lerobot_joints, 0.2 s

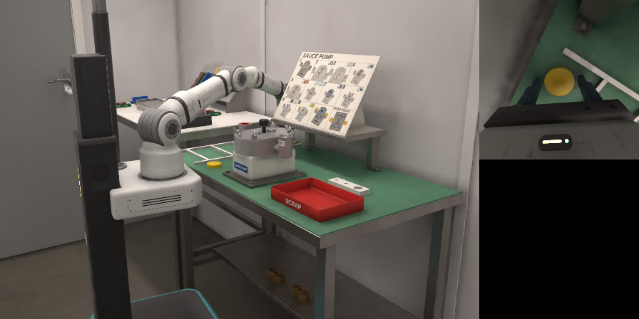R joints -29 67 43 -8 68 78, 733 335 17, 9 -10 -99, -72 -70 0, 71. Torso joints 420. Base. Camera -307 -1525 529, 38 89 -27, 92 -40 -2
{"j1.pos": -28.8, "j2.pos": 67.1, "j3.pos": 43.2, "j4.pos": -8.3, "j5.pos": 68.0, "j6.pos": 77.6, "grip.pos": 65, "t1.pos": 419.5, "forward.pos": 0.0, "left.pos": 0.0, "turn_left.pos": 0.0}

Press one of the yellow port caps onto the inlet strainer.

{"j1.pos": -28.8, "j2.pos": 66.9, "j3.pos": 43.5, "j4.pos": -8.3, "j5.pos": 67.8, "j6.pos": 77.6, "grip.pos": 46, "t1.pos": 419.6, "forward.pos": 0.2, "left.pos": 0.0, "turn_left.pos": 0.0}
